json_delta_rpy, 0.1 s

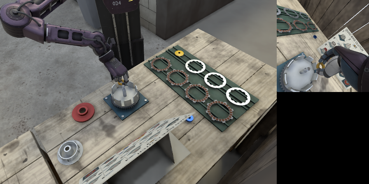R 378 -91 175, 1 -3 -100, 79 61 -1, 18, tips 13 22 104, 20 51 105, 5 55 105, -9 36 47, -18 35 43. Base. Camera 950 -131 792, -61 12 -78, 26 97 -5

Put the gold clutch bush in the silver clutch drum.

{"arm": {"position": {"x": -2.9, "y": 1.1, "z": -6.6}, "rotation": {"roll": 0.4, "pitch": 0.2, "yaw": 2.8}, "grip": 0.04}}
